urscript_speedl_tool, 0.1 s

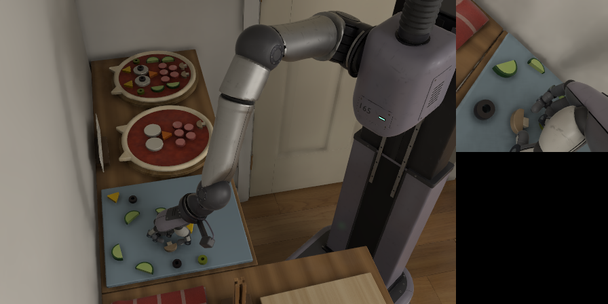R -121 966 646, 0 100 0, -99 0 11, 17, tips 14 18 91, 14 60 92, 5 36 63, -8 34 55. Base. Camera 987, 1 72 69, 100 -1 0

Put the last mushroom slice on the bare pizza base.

speedl(in_tool([0.001, 0.001, 0.022, 0.00, 0.00, 0.00]), a=5)
rq_move(205)
set_thumb([0.000, 0.000, 0.000])
set_index([0.000, 0.000, 0.000])
set_middle([0.003, 0.000, -0.009])
set_ring([0.000, 0.000, 0.000])
set_base([0.000, 0.000, 0.00])
